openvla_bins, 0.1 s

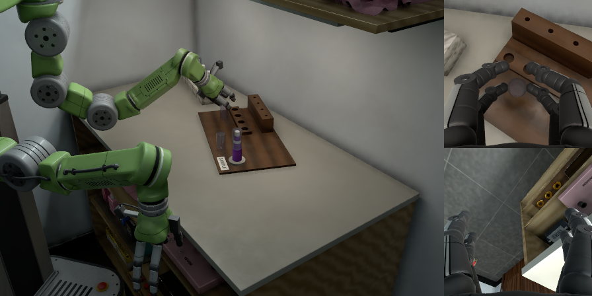R -136 250 988, 1 86 51, 28 -49 83, 126, tips 18 -74 147, 18 74 147, -18 74 147, -18 -74 147. L 14 -167 1613, 52 40 76, 66 37 -65, 23, tips 18 19 146, 18 -20 147, -18 -22 147, -18 21 147. Base. Camera 1556, -1 -86 -51

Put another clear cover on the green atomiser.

128 128 128 128 128 128 255 128 128 128 128 128 128 128 128 128 128 128 128 128 128 128 128 128 128 21 128 125 126 128 133 126 128 133 126 128 123 126 128 128 128
